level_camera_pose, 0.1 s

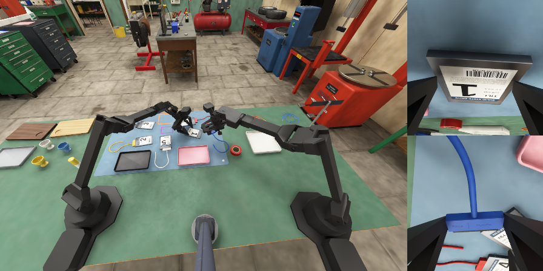R 47 585 539, -16 94 30, -87 1 -48, 45. L -85 641 606, 62 76 -21, 31 1 95, 63. Camera 1466, 0 75 66, 100 0 0
R512646385484594530413501452045 L479660401562576479531501595063

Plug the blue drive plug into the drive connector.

R509651390475594522430498428041 L479660402562575479531501595063
